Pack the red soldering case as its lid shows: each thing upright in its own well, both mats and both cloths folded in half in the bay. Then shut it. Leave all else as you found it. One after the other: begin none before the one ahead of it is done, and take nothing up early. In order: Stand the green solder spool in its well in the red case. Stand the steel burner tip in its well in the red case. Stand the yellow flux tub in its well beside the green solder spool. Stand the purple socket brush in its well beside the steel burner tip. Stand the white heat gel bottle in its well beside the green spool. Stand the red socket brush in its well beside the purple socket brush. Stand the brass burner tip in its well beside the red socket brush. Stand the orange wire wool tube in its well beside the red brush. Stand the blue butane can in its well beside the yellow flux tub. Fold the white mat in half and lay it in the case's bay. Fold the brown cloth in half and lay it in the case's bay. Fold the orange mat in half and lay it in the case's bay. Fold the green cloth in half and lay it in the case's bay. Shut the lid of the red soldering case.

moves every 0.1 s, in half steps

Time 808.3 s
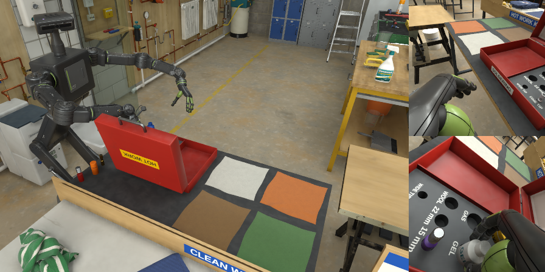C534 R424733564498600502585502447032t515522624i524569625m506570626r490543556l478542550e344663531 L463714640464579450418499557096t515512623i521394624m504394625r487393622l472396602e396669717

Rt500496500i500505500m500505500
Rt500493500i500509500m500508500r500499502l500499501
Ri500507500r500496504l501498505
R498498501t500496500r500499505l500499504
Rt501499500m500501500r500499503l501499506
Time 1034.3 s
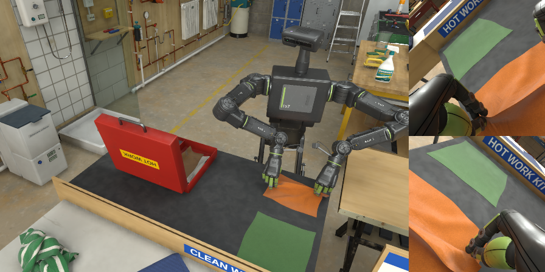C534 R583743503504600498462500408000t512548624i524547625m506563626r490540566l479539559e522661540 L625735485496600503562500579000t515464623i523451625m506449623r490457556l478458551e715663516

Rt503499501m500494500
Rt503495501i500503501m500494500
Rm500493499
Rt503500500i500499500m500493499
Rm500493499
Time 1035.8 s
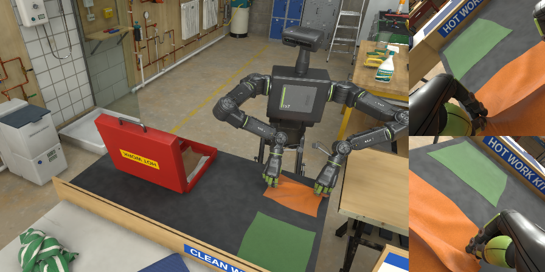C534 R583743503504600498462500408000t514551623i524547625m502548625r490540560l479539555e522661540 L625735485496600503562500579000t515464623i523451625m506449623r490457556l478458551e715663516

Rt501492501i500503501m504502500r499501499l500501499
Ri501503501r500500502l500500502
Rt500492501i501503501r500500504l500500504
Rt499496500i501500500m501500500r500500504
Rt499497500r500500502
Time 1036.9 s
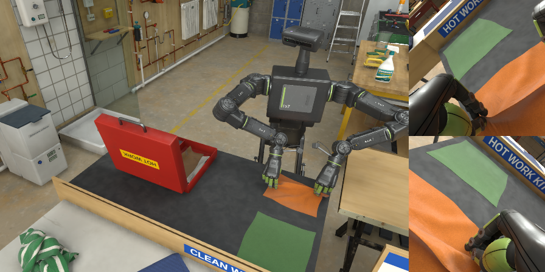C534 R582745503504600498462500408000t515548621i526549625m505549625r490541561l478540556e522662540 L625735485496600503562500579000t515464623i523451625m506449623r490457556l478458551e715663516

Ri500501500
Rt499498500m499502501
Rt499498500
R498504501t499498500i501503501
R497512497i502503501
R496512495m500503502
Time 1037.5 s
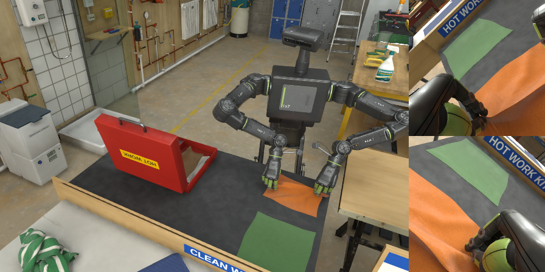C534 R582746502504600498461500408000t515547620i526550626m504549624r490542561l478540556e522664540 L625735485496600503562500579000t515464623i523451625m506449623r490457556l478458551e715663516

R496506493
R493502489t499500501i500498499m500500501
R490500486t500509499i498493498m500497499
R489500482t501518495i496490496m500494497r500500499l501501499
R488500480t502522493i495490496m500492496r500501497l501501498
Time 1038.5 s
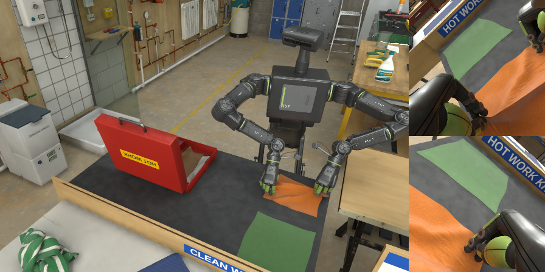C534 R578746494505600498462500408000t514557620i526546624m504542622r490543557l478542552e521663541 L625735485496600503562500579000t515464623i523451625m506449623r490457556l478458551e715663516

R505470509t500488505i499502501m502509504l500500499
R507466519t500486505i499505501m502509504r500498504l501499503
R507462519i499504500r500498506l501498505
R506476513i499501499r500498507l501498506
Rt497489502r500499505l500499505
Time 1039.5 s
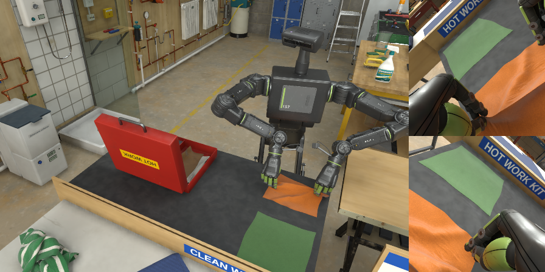C534 R580739497504600498462500408000t516551621i526549625m505541621r490540566l479539559e520658542 L625735485496600503562500578000t515464623i523451625m506449623r490457556l478458551e715663516

Rt495492501i502503501r500501499l500500499
Rm499509505
Rt494493501m499508505r500501498l500500498
Ri503503501r500500498
R502498508t494487503i503508502m499514506r500500499
R505498511t494473504i504519504m499527508r500500501l500500501
R510496514501498502500t494467503i503528502m499536507r500500502l500500502
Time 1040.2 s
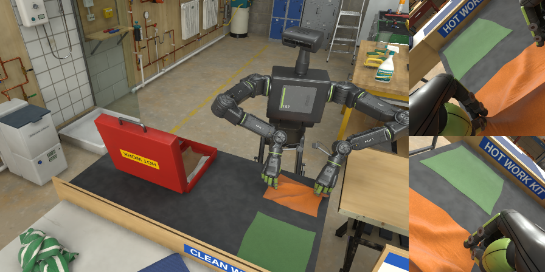C534 R580739498504600498462500408000t515544621i529556627m504549624r490541564l478539557e521658542 L625735485496600503562500579000t515464623i523451625m506449623r490457556l478458551e715663516

R511496518t495469501i500523501m499524503
R511496518t499483500i497515499m501515499r500500502
R512498520501498502500t501492500i497503497e509498494
R512498522t502498501i498504497e512496491
R512498522t502500501i498504498m501501499e511496493 Le495492497
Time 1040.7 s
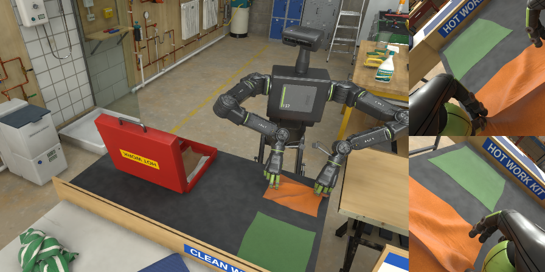C534 R584738503503600498463499407049t511514623i527576627m505578626r490541566l478539559e523657540 L626735485496600503562500579000t515464623i523451625m506449623r490457556l478458551e715662516

R512500520502500501500t502501501i498503499
R512502522502498501500
R511500516
R505512511t501500501i499500500m501500500
R502520506501500502500
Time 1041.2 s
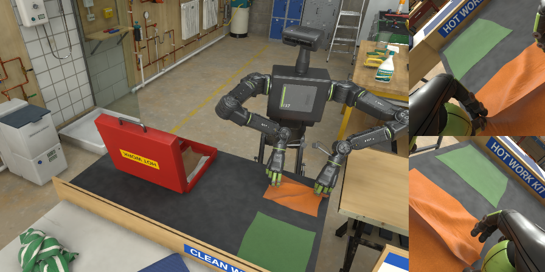C534 R586740507502600499464500407049t513515624i525579626m506578626r490541566l478539559e525659538 L626735485495600503562500579000t515464623i523451625m506449623r490457556l478458551e715662515

R499520502
R499518502t501501500i499499500
R501516502
R501514502t501501500
R499512502
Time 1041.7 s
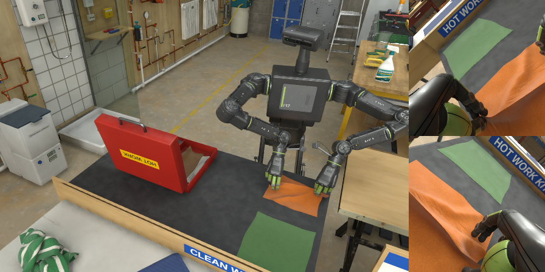C534 R586745507501600500464500407048t514515624i524578626m506578626r490541566l478539559e526663538 L625735485496600503562500579000t515464623i523451625m506449623r490457556l478458551e715662515

R499508502
R499506502
R501504502
hold
hold
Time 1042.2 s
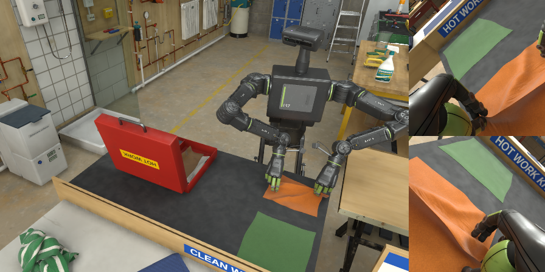C534 R586747507501600499464500407048t515515625i524578626m506578626r490541566l478539559e527664538 L625735485496600503562500579000t515464623i523451625m506449623r490457556l478458551e715662515

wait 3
Rt500505500i500494500m500494500
R498500501
Rt500505500i500493500m500494500
Rt500505500i500493500m500494500
Ri500493500
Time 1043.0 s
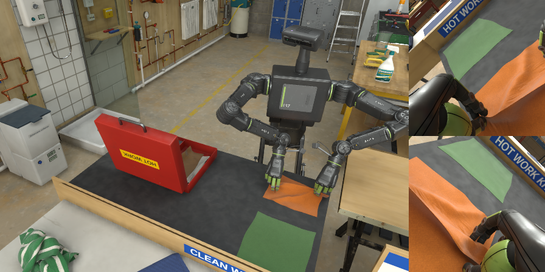C534 R586747507501600499464500407034t515522625i524569626m506571626r490541566l478539559e526664538 L625735485496600503562500579000t515464623i523451625m506449623r490457556l478458551e715662515

R499498502t500505500i500492500m500494500
Rt500505499i500492499m500494499
R498500501t500505499i500492499m500494499
Rt500505500i500493500m500494500
Ri500495500m500495500
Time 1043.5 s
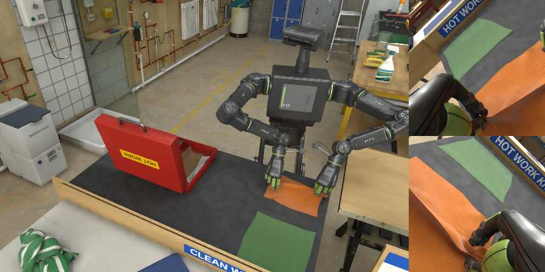C534 R586747507501600499464500407019t515527624i524559626m506564625r490541566l478539559e526664538 L625735485496600503562500579000t515464623i523451625m506449623r490457556l478458551e715662515

Rt500503500i500494500m500495500
Rt500505500i500493500m500494500
Rt500505500i500494500m500495500
Rt500505500i499493498m500494500
Rt500505500i499494498m500494499
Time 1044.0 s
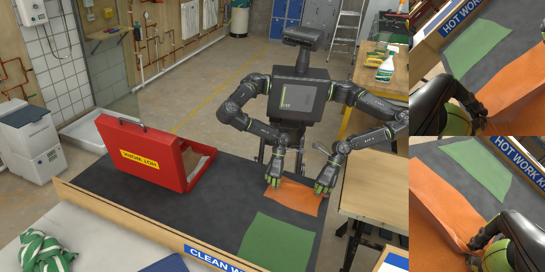C534 R586747507501600499464500407005t515533625i524549625m507557626r490541566l478539559e526664538 L625735485496600503562500579000t515464623i523451625m506449623r490457556l478458551e715662515

Rt500506500m500493499
Rt500507499m500493499
Rt500506499
Rt500503499m500493499
Rt500511497m499496498r500500499
Rt501518494i497493497m499493495r500500497l501500498
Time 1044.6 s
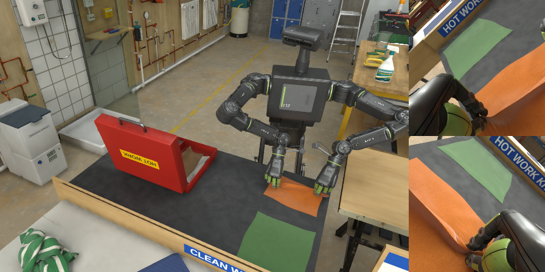C534 R586747507501600499464500407001t515534625i524549625m507551626r490541566l478539559e526664538 L625735485496600503562500579000t515464623i523451625m506449623r490457556l478458551e715662515

Rt502525491i496490496m498491494
Rr500500497l501501497
Rr500500497
Rl500500498
Rr499500497l500500498
Rl500500498
Rr500500497l500501498
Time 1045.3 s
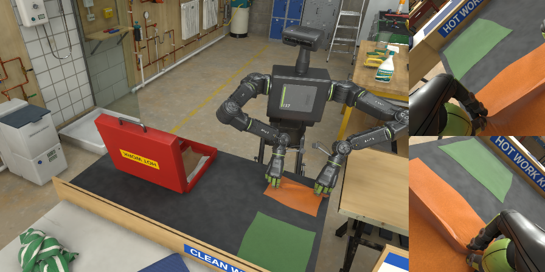C534 R586747507502600499464500407000t515535625i523550626m506551625r490541560l479540554e526664538 L626735485495600503562500579000t515464623i523451625m506449623r490457556l478458551e715662515

Rr500501497l500501498
Rl500501498
Rr500501498l500501498
Rr500501498
hold
Rr499501499
hold
Rr500501500
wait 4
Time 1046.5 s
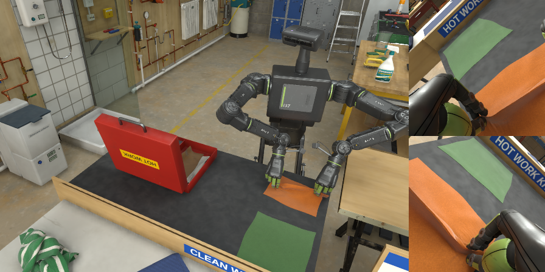C534 R586747507502600499464500407000t515535625i523550626m506551625r490543556l478542551e526664538 L626735485495600503562500579000t514463623i523451625m506449623r490457556l478458551e715662515

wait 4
R499490502 L499496502
R499482502e498486501 L499494502
R499474502499502498500e496480501 L501492502e502500501
R499470502e494480502 L500492500e502502501
R499466502499502498500e490480503 L501492502502500501500
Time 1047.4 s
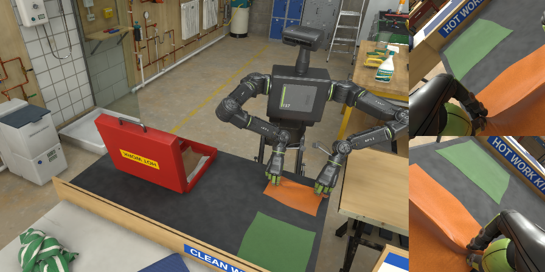C534 R586743507502600500463500407000t515535625i523550626m506551625r490543556l478542551e525661538 L626735485496600503562500579000t514463623i523451625m506449623r490457556l478458551e715662516

R500458500e493478506 L499486502
R498456501498502499500e491476506 L499488502500502500500
R497454503499504498500e491472506 L499486502500502500500
R499454502499502498500e493470506 L498474501
R500460500 L498466501
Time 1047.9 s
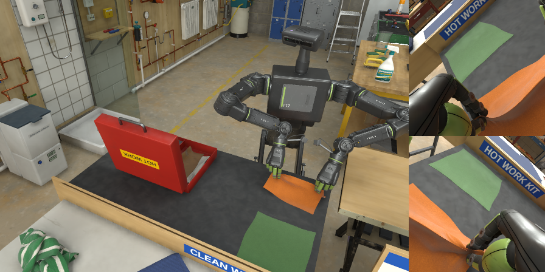C534 R586731507504600498461500408000t515535625i523550626m506551625r490543556l478542551e523653540 L625730485495600504563500578000t514463623i523451625m506449623r490457556l478458551e716659516

R499464502 L499464502
R499456502500502500500 L498456501500502500500
R499454504 L498454501
R499454502 L498452501
R499454502e496468509 L496452501
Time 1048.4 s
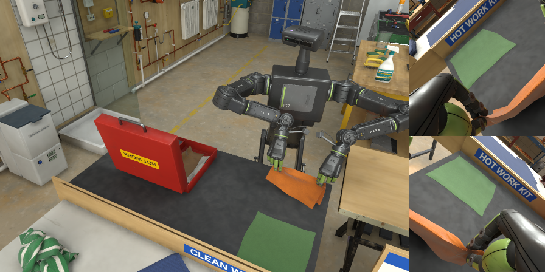C534 R586721507504600498461500408000t515535625i523550626m506551625r490543556l478542551e521647542 L625720484495600504563500577000t514463623i523451625m506449623r490457556l478458551e717654517

R499454502 L497454503
R499456502 L497458503
R499460502500502500500 L498460501500502500500e499474502
R499464502 L498462501e499478502
R499466502 L498464501e503484503
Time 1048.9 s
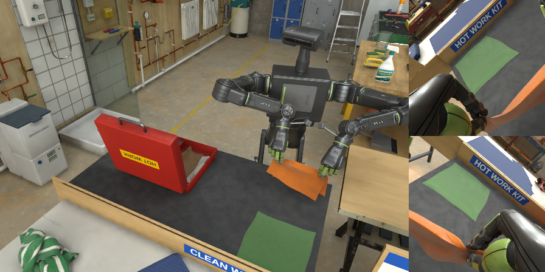C534 R585709507504600498460500409000t515535625i523550626m506551625r490543556l478542551e521640544 L625708484495600504564500577000t514463623i523451625m506449623r490457556l478458551e717648518

R499470502 L499468502
R499472502 L499472502
R499474502 L497476503
R499478502 L497478503
R499488502 L499486502
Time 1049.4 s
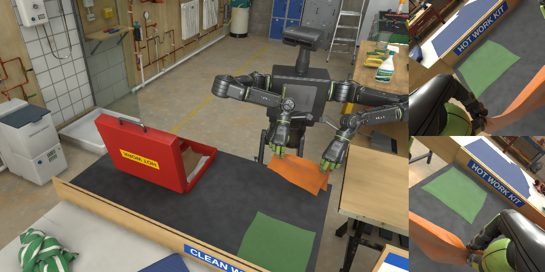C534 R585702507504600498460500408000t515535625i523550626m506551625r490543556l478542551e520636546 L624701484495600504564500577000t514463623i523451625m506449623r490457556l478458551e717645518

hold
R500498500
hold
hold
hold
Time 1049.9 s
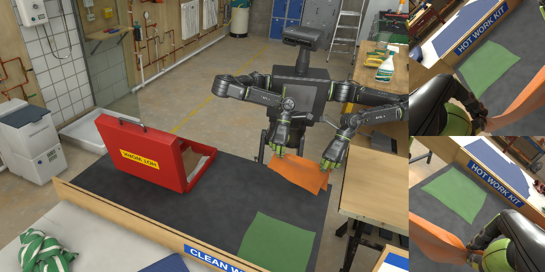C534 R585701507504600498460500409000t515535625i523550626m506551625r490543556l478542551e520636546 L624701484495600504564500577000t514463623i523451625m506449623r490457556l478458551e717645518

hold
hold
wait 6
B500500499
B501499493
B502498484
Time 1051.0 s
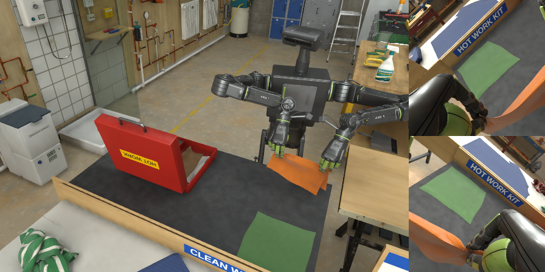C534 R584701508504600498458500409000t515535625i523550626m506551625r490543556l478542551e519636547 L623701484495600504565500576000t514463623i523451625m506449623r490457556l478458551e716645518

B503497474
B504496466
R497498503 B505495457
B506494449
B506493443
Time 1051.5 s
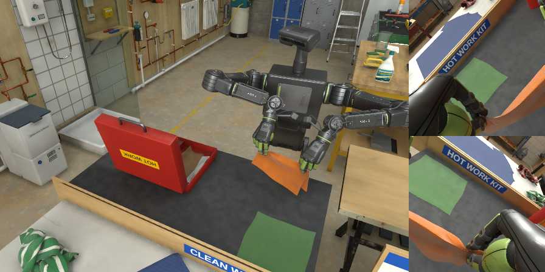C534 R565701513503600498445500417000t514535625i523550626m506551625r490543556l478542551e509636561 L600701483496600505576500565000t514463623i523451625m506449623r490457556l478458551e700645503

B507492436
B508491431
B508490427
B508490423
B509490420
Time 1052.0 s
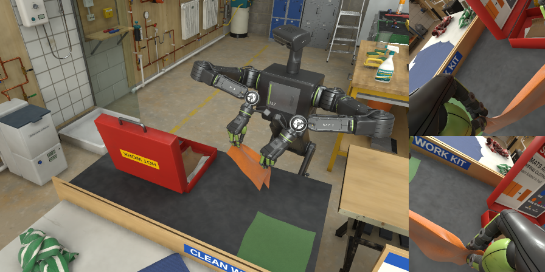C534 R536701529503600497424500435000t514535625i523550626m506551625r490543556l478542551e496636590 L561701491497600506591500541000t514463623i523451625m506449623r490457556l478458551e664645484

B509490420
B508490420
B508490421
B509491423
B508491427
